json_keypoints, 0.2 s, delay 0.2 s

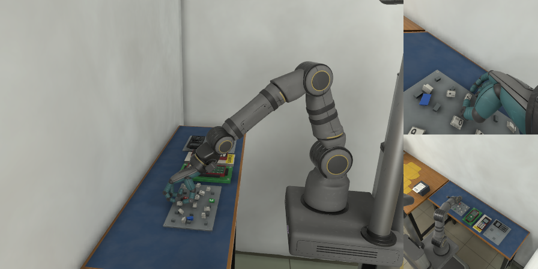R 493 203 14, 0 27 -96, 100 -1 0, 11, tips 15 23 91, 15 56 91, 6 36 62. Base. Camera 277 1026 538, 17 -92 -35, -98 -18 0
{"arm": {"points": [492.5, 170.0, 128.9, 477.4, 203.0, 13.5, 508.2, 202.8, 13.5], "thumb": [14.6, 22.9, 90.7], "index": [14.6, 56.2, 91.4], "middle": [5.7, 36.5, 62.1]}, "base": [0.0, 0.0, 0.000]}

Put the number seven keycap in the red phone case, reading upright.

{"arm": {"points": [492.5, 170.1, 128.4, 480.9, 203.1, 13.0, 504.4, 202.9, 12.9], "thumb": [14.6, 27.9, 90.7], "index": [14.6, 51.2, 91.4], "middle": [5.8, 36.5, 62.2]}}
